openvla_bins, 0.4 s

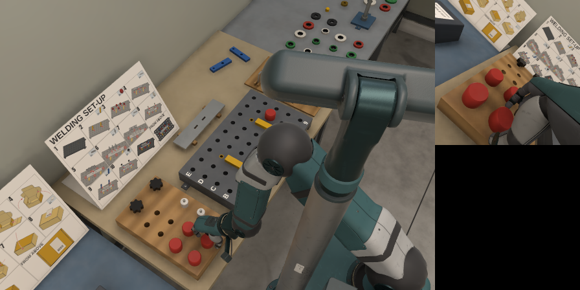R -30 283 1242, 0 60 80, -85 -42 32, 33, tips 15 13 124, 15 80 126, 6 43 74. Base. Camera 2050, 0 -60 -80

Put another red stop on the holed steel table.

128 128 128 128 128 128 62 128 133 128 128 121 128 128 128 128 128 128 128
